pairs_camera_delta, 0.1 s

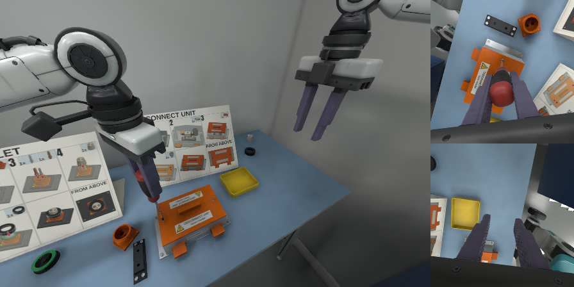R 243 -33 378, 1 83 56, 44 51 -74, 42. L -151 101 335, 1 82 58, -83 -31 46, 29. Base. Camera 1344, 0 -82 -57

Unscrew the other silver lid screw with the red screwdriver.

R: position x=+0 y=-1 z=+0 | L: position x=+0 y=+4 z=+3 rotation rx=+0.0 ry=-3.9 rz=-2.6 grip=-29 | base forward=+0 left=+0 turn_left=+0.0
